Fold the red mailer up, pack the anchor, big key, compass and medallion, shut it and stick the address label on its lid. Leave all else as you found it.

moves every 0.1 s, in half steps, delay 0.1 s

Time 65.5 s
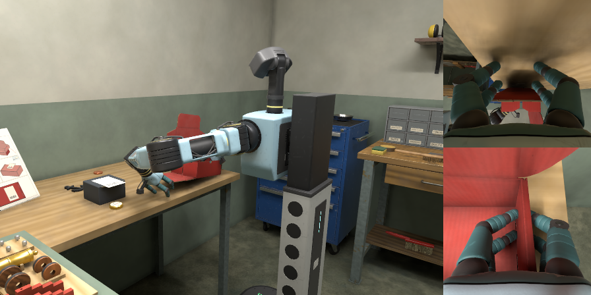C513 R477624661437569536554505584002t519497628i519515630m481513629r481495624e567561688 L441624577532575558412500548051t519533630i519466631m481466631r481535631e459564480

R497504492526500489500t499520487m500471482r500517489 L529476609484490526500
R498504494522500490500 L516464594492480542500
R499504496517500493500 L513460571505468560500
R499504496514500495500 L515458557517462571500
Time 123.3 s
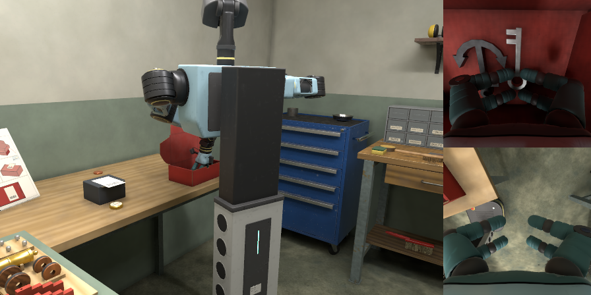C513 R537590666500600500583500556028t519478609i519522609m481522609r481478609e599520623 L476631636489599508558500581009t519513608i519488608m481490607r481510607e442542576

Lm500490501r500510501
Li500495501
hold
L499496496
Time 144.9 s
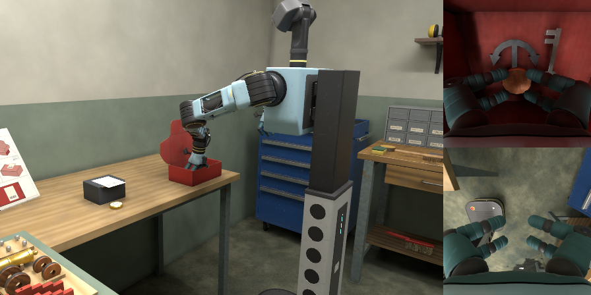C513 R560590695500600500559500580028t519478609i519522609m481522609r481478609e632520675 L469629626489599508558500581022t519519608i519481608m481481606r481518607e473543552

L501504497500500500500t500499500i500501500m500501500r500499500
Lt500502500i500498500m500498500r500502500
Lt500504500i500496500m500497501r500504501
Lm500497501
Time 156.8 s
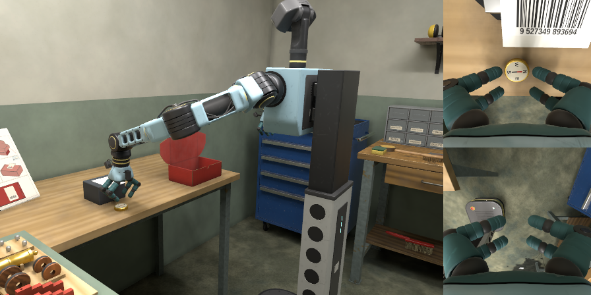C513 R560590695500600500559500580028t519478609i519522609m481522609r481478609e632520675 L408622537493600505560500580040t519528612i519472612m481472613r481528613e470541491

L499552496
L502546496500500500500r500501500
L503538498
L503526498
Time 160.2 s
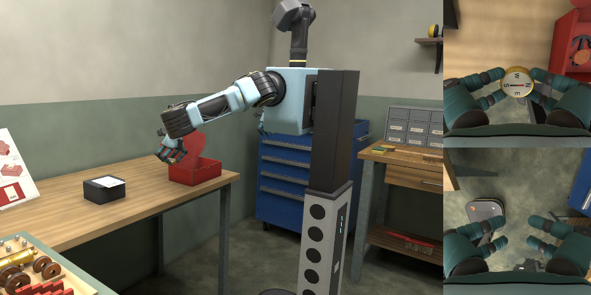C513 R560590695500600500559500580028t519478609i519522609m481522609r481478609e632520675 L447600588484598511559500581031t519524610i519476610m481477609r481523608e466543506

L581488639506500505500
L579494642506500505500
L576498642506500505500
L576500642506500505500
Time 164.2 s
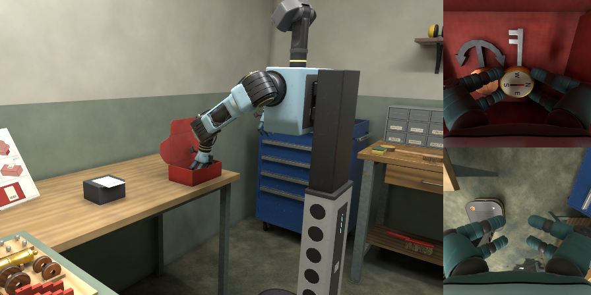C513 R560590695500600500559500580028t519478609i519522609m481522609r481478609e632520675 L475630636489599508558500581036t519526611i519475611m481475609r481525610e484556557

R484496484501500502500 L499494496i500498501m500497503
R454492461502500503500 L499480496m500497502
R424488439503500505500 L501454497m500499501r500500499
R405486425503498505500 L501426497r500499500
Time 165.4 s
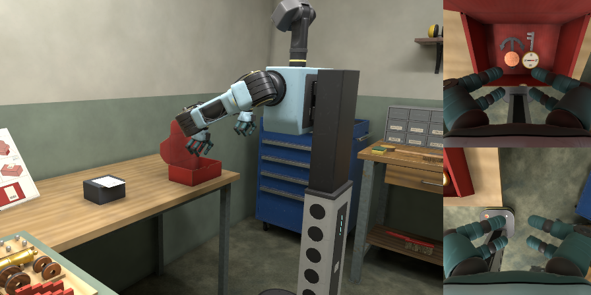C513 R525586670494600505559500581028t519478609i519522609m481522609r481478609e602518684 L471600624488599509558500581037t519527611i519473611m481474611r481527611e471549543

R397486418505500507500 L456426370
R397486418506500508500 L455428368
R416488431 L463440390e486476403
R447492454e441496482 L478460425
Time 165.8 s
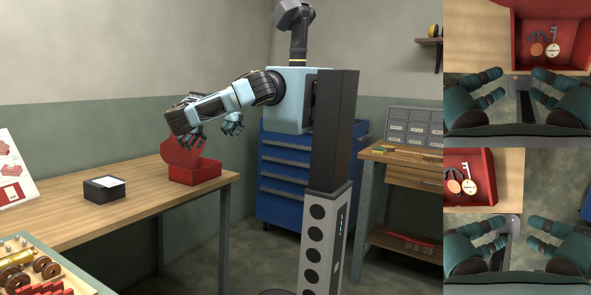C513 R508584658491599507558499581028t519478609i519522609m481522609r481478609e583517682 L464588604488599509558499581037t519527611i519473611m481473611r481527611e465544524

Re472496490
L499492488
hold
hold
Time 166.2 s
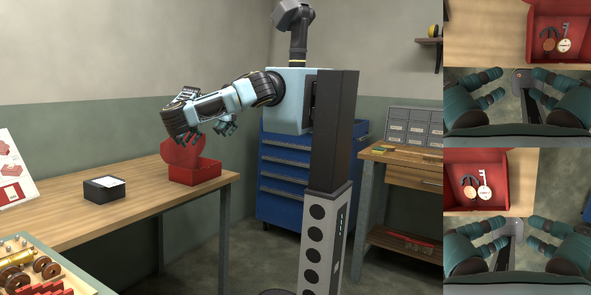C513 R501583652489599509558499581028t519478609i519522609m481522609r481478609e576517680 L461583595488599509559500581037t519527611i519473611m481473611r481527611e464542515

hold
hold
Lt500502503i500498503m500498503r500502503
Lt500511511i500490511m500489511r500510511
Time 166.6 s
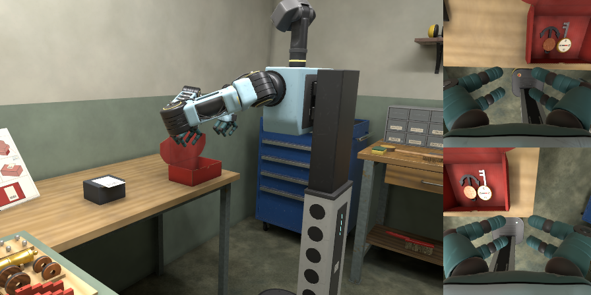C513 R501583652489599508558500581028t519478609i519522609m481522609r481478609e576517680 L461583595489599508558500581037t519527611i519473611m481473611r481527611e464542516

Lt500523518i500476518m500476518r500524518
Lt500533516i500467517m500467517r500533517
Li500472510m500472510r500528510
hold
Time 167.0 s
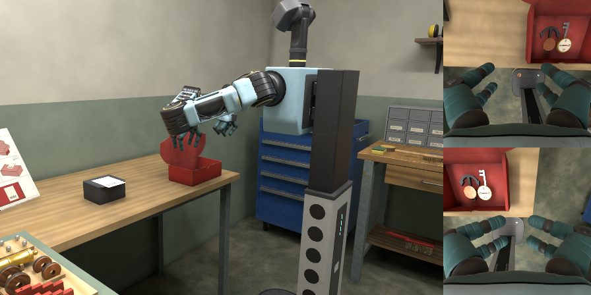C513 R501583652489599508558500581028t519478609i519522609m481522609r481478609e576517680 L461583595489599508558500581082t519550629i519452629m481452628r481548628e464542516

R502498499 Lt500505500i500492500m500492500r500508500
Lt500503500
hold
Rt500498503i500502503m500502503r500498503
Rt500489513i500511513m500511513r500489513
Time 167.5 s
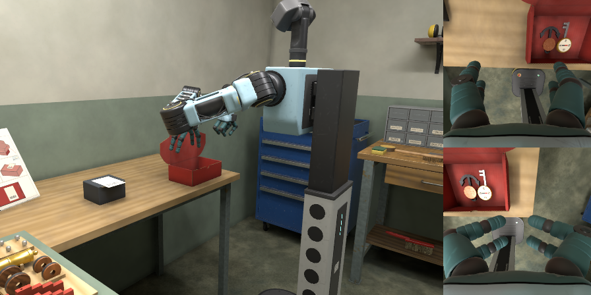C513 R501583652489599508558500581028t519478609i519522609m481522609r481478609e576517680 L461583595489599508558500581112t519566631i519434631m481434631r481566631e464542516

Rt500475521i500527521m500527521r500473521
Rt500463518i500535519m500535519r500465519
Rt500469509i500532510m500532510r500468510
Ri500518503m500518503r500482503
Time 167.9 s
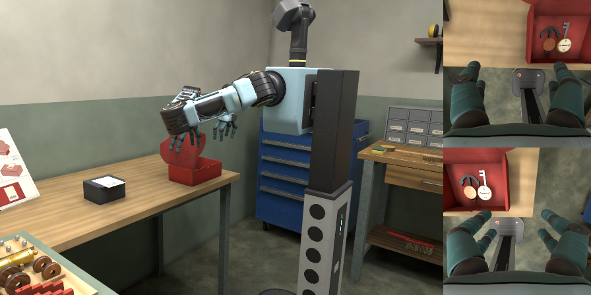C513 R501583652489599508558500581089t519446631i519551631m481551630r481449631e576517680 L461583595489599508558500581112t519566631i519434631m481434631r481566631e464542516

Rt500493500i500511500m500511500r500490500
Rt500498500m500505500
hold
R497476507500488500500t500512500i500489500m500488500r500511500 L493476500500510500500t500488500i500512500m500512500r500488500
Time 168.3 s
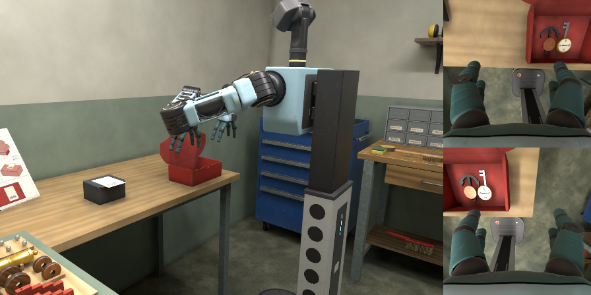C513 R501583652489599508558500581112t519434631i519566631m481566631r481435631e576517680 L461583595489599508558500581112t519566631i519434631m481434631r481566631e464542516

R490434521501470502500i500488500m500488500 L477434501500528500500
R482392537501452502500t500510499i500489499m500489499r500510499 L459392504500548500500t500489499i500510499m500511499r500489499
R477368545501440502500t500510499i500490499m500490499r500510499 L452368504499560503500t500490499i500509499m500510499r500490499
R474360547500434500500t500511500i500489500m500489500r500510500 L448360509499566503500t500489500i500510500m500511500r500489500e480422521
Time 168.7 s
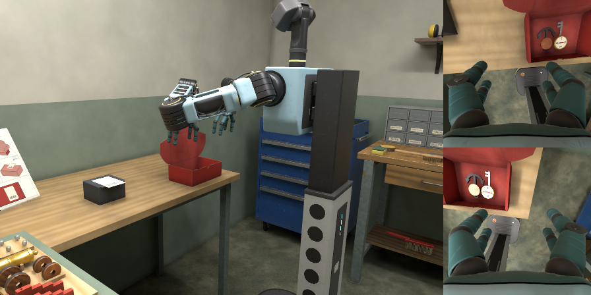C513 R499570657487599506540500591088t519448631i519553631m481552631r481447631e578512681 L455570596490599510573500568088t519551631i519447631m481447631r481552631e462536517

R470360545503430501500t500512500i500488500m500488500r500512500 L449360514499570503500t500488500i500511500m500512500r500488500e482410527
R458366541503424501500t500512500i500488500m500488500r500512500 L446366527499574503500t500488500i500511500m500512500r500487500e486406536
R439376535503416501500t500512500i500489500m500489500r500511500e448456470 L446376545501582502500t500488500i500511500m500512500r500488500e494406558
R418388530503408501500t500512500i500489500m500488500r500511500 L443386566501592502500t500488500i500511500m500512500r500488500
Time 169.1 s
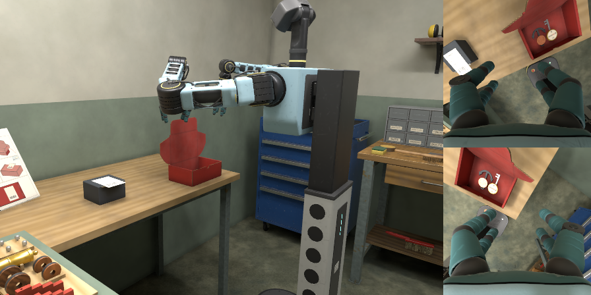C513 R494551663485599502507499600063t519462631i519541631m481540631r481459631e577507680 L448551599493599513592501539064t519538631i519458631m481459631r481540631e460526520

R399396526503400501500t500512500i500488500m500488500r500512500 L441396584502602503500t500488500i500512500m500512500r500488500
R409420516502412503500t500505500i500488500m500488500r500512500 L452418579501590504500t500495500i500512500m500511500r500489500
R440450508502440503500t500505500i500495500m500495500r500505500 L471450554501560504500t500495500i500507500m500505500r500495500
Ri500495500m500495500r500505500 L488476525i500506500m500505500r500496500
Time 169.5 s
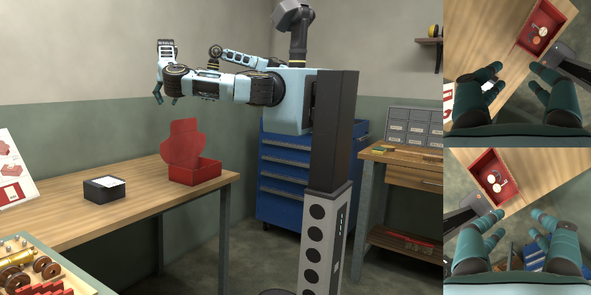C513 R478535667486599494455499589038t519473631i519527631m481527631r481473631e560500670 L439535612501599515599501486038t519526631i519472632m481473631r481527631e462511538

Rt500508498i500490497m500490497r500510497 Lt500497499i500504499m500504499r500496499
Rt500501499i500498499m500498499r500502499 L504496499t500494499i500510498m500510498r500490498
R502500499t500499500i500499500r500501500 Lt500501500i500502500m500501500r500499500
Ri500502501m500503501r500498501 Lt500502501
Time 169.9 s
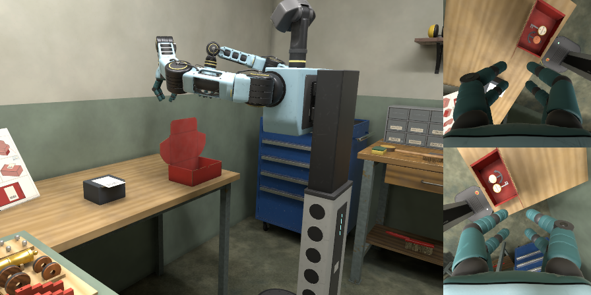C513 R477534667485599495451497587030t519477630i519523630m481522630r481477630e559500669 L439534613500599515598502482026t519521630i519479630m481479630r481521630e463510539

hold
Lt500501500
Li500499500
R506498498
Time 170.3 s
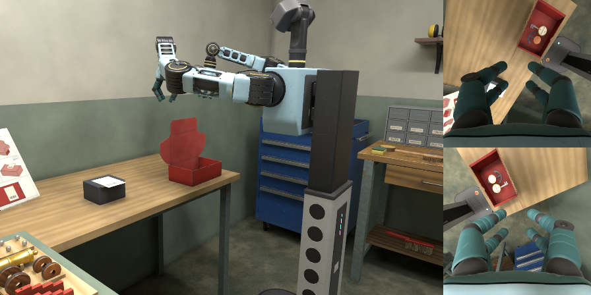C513 R477534668485599495451497587032t519476631i519524631m481524631r481476631e559500669 L438534613500599515598502482031t519524631i519477631m481476631r481524631e463510539

hold
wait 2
R503500498
R503506498 L503506498
R503518498e495520496 L503518498e500514500
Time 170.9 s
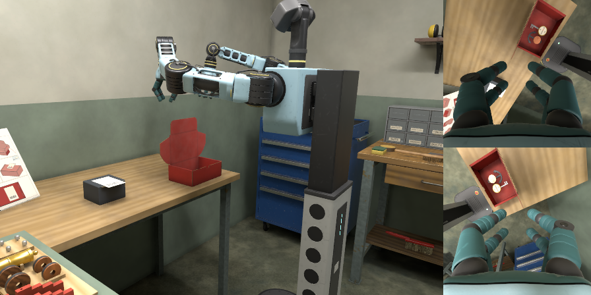C513 R477534668485599495451497587032t519476631i519524631m481524631r481476631e560500669 L438534613500599515598502482032t519524631i519476631m481476631r481524631e463510539

R503534498e494536495 L503534498e501530502
R503552498e494554495 L502550499e501548502
R502564499e495564496 L502564499e501562502
R502574499e496570501 L503574501e498570501
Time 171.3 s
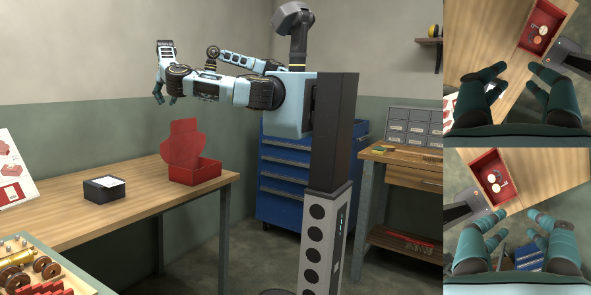C513 R477539667485599495451497587032t519476631i519524631m481524631r481476631e560504669 L439539613500599515598503482032t519524631i519476631m481476631r481524631e463514539

R502568499e496564501 L503568498e498564501
R503558498e496558498 L503558498e499556503
R503554498e495556496 L503554498e501556502
R503556498e495560496 L503556498e501560504
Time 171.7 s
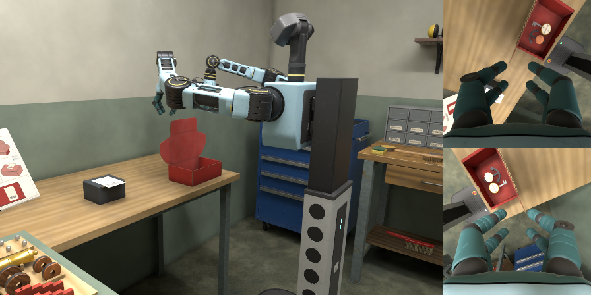C513 R477550667485599495451497587032t519476631i519524631m481524631r481476631e560514669 L438550613500599515598502482032t519524631i519476631m481476631r481524631e463524538

R503556498e495560496 L502556499e501560504
R503556498e495560496 L502556499e501558504
R503558498e495560496 L503558501e501560504
R503560498e495562496 L504560499e501560504
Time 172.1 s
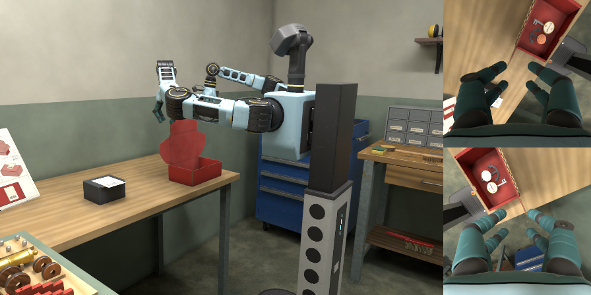C513 R477560667485599495451497587032t519476631i519524631m481524631r481476631e560526669 L438560613500599515598502482032t519524631i519476631m481476631r481524631e463536538

R502554499e494560495 L503554498e502560506
R503542501e493552493 L502542499e502550506
R502524499 L502524499
hold
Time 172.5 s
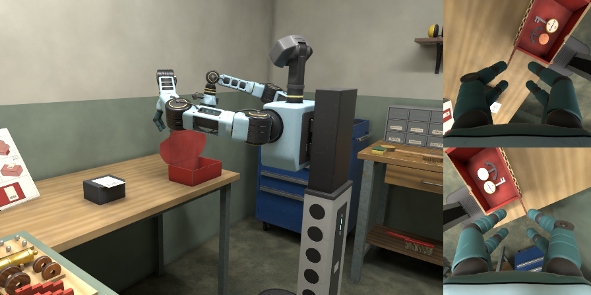C513 R477568667485599495451497587032t519476631i519524631m481524631r481476631e560534669 L439568613500599515598502482032t519524631i519476631m481476631r481524631e463544539

hold
hold
hold
hold
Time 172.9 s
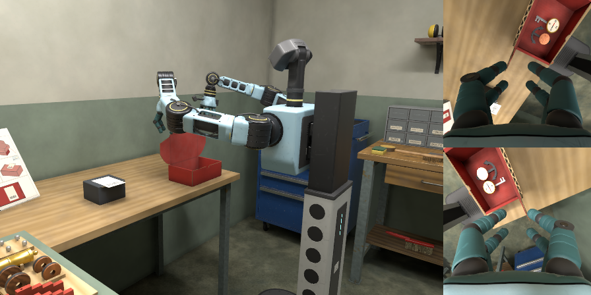C513 R477569667485599495451497587032t519476631i519524631m481524631r481476631e560535669 L439569613500599515598503482032t519524631i519476631m481476631r481524631e463544539

R496518508499472498500t500504500i500495500m500495500r500505500 L492516506500526500500t500495500i500505500m500505500r500495500
R486532515499446496500 L485532513499552498500
R481546518499432496500t500504500i500495500m500495500r500505500 L481544518499568498500t500495500i500505500m500505500r500495500
R480552516501436497500t500504500i500495500m500495500r500505500 L481550518499564498500t500495500i500505500m500505500r500495500
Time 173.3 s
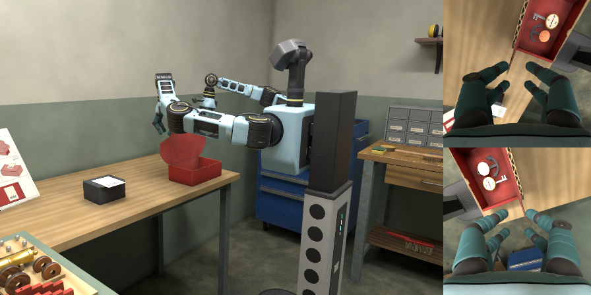C513 R476571669488599492438498578025t519479631i519520631m481520631r481480631e558536668 L437572615503599514594502467024t519520631i519480631m481480631r481520631e463545540

R485552510499452498500t500504500i500495500m500495500r500505500 L487548514499548498500t500495500i500505500m500505500r500495500
R492548503500470500500t500504500i500495500m500495500r500505500 L496546508500530500500t500495500i500505500m500505500r500495500
R498542497t500504500i500495500m500495500r500505500 L503544505t500495500i500505500m500505500r500495500
R501538494501498502500t500504500i500495500m500495500r500505500 L505540504501502502500t500495500i500505500m500505500r500495500
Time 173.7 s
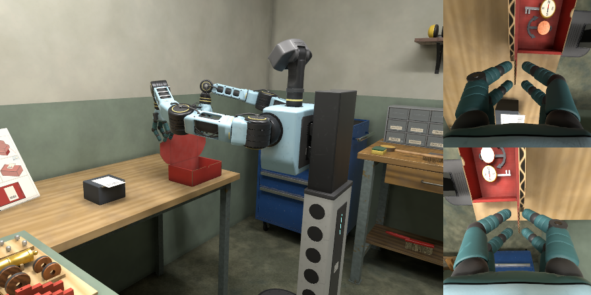C513 R473580670491599489419500559013t519484631i519514631m481514631r481486631e553541665 L435580617508599512582501443011t519513631i519486631m481486631r481514631e464548545

R503530493501508502500t500504500i500495500m500495500r500505500 L508530502501492502500t500495500i500505500m500505500r500495500
R504522492501514502500t500504500i500495500m500495500r500505500 L509522499501486502500t500495500i500505500m500505500r500495500
R507514493501520502500t500504500i500495500m500495500r500505500 L511512498501480502500t500495500i500505500m500505500r500495500
R509506492501524502500t500504500i500495500m500498500r500505500 L511506495501476502500t500497500i500505500m500501500r500495500
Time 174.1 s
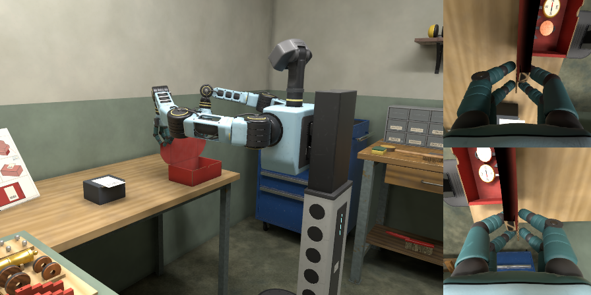C513 R473585670490599490423499564003t519489631i519509631m481509631r481492631e554542667 L436585617506599513585502448001t519508631i519491631m481491631r481508631e464550543

R512502489502536503500t500504500i500499500m500501500r500504500 L514502493504466502500t500498499i500503499m500503499r500498499
R516502484501548504500i500501500r500499500 L519502492504452502500t500493496i500509495m500511495r500492496
R518502480500566507500t500504498i500492496m500490496r500506497 L525504490507434503500t500488494i500516491m500519490r500486492
R521502474501582509500t500507496i500484493m500481492r500513493 L530502491507418503500t500487493i500518490m500521489r500484491
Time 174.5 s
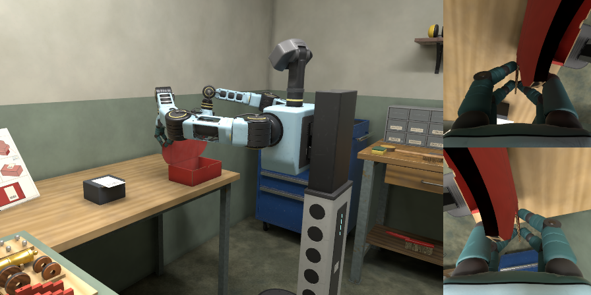C513 R475585668487599493436497577001t518492631i519509632m481512632r481493631e557542669 L438585617502599515593504464000t518508631i519493631m481491631r481506630e463551540

R520502469500594510500t500510494i500479489m500476488r500518490 L534502493509406503500i500517491m500520490r500485492
R518502466498600511500t500511495i500481490m500478489 L537502497511400502500t500488494i500516491
R512502465496602512500 L536504499513398501500
R509502464496602512500m500480490 L536504502513398498500
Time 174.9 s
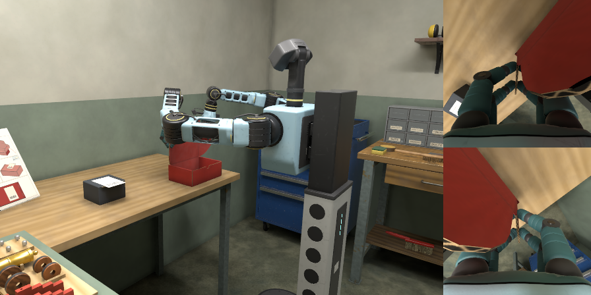C513 R477586664480598502481494598000t518492630i519506631m481509631r481495630e563542673 L442585616492598518599506513000t518507630i519494630m481492631r481505630e461553534

R505502465495600513500 L533504506514398500500
R504504463496600515500e495486493 L535504508517400500500
R506508459497596524500 L539508507523404506500
R512514458501590533500 L543514502531410513500
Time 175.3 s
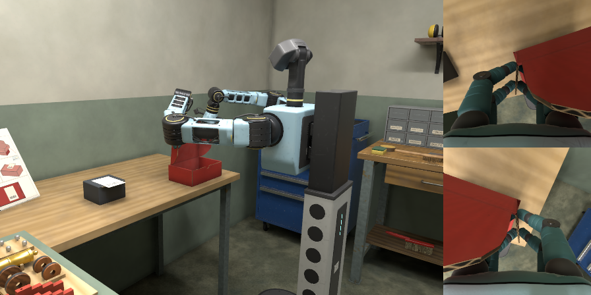C513 R478586659477597512536497593000t518493630i519506631m481509631r481495630e564540674 L447586616481596518577503564000t518507630i519493630m481492631r481505630e461554533

R524526454511576548500 L550528492543424527500
R538540452523558562500 L557542480551442542500
R548558453538532573500 L559560469557468558500
R553570456547508575500 L558570465555490569500
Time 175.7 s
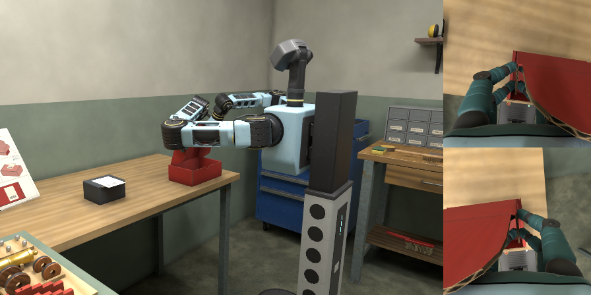C513 R483591652458583536571506570000t518492630i519506631m481509631r481495630e569540676 L455591614453583530544493589000t518507630i519494630m481492631r481505630e460559526

R545568467545492561500 L546568468542506564500
R535556476537486543500 L535556476528514551500
R526546485532486529500i500483491m500479489 L529546485516516540500e499498481
R521542488531486520500 L530542491509518535500e491414523
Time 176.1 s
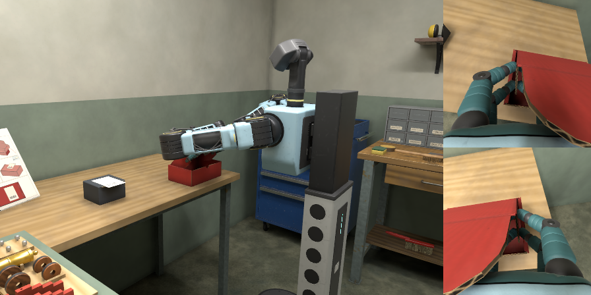C513 R488599649436560549566509575000t518492630i519506631m481509631r481495630e571544677 L460599610433560545549490586000t518507630i519493630m481492631r481506630e461565520

R518538490529486517500 L520538486506514533500e495344559
R514528493520490511500 L507528485503510525500e502350562
Lt500493496i500521490m500520489r500484491e506402540
hold
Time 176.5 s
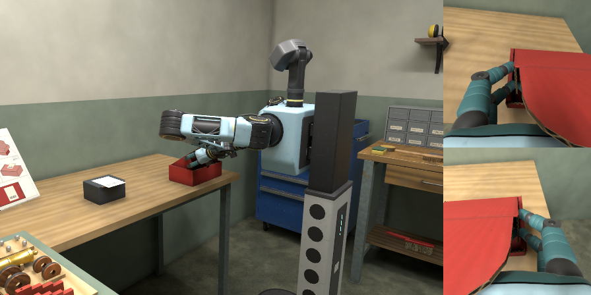C513 R491604648428546552561504579000t519494630i519507631m481509631r481495630e569548677 L463604609428545553557495582000t519505629i519491630m481492631r481506630e460550525

hold
R501502497501498497500 L498500497
hold
hold
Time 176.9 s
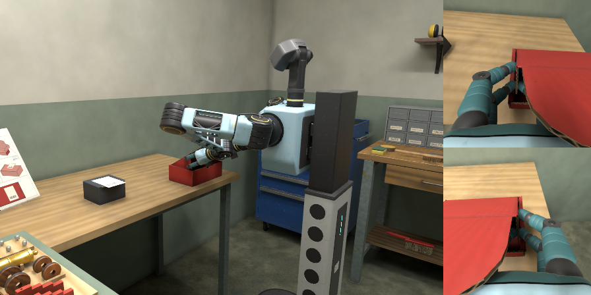C513 R491604647428545552560504580000t519494630i519507631m481509631r481495630e569548677 L463604608427545552557496582000t519507630i519493630m481492631r481506630e461544527

Rt500508496m500480489 Lt500490496i500516492m500518490r500485492
Rt500504498i500491496m500490495r500508496 Lt500495499i500508497m500509496r500493497
Rt500499500i500501500m500501500r500499500 Lt500501500i500499500m500499500r500501500
Rt500498500i500503500m500502500r500498500 Lt500502500i500498500m500498500r500502500
Rt500496500i500504500m500504500r500496500 Lt500504500i500496500m500496500r500504500
R500500500502500499500t500488500i500512499m500511499r500487500 Lt500512500i500488500m500488499r500513500
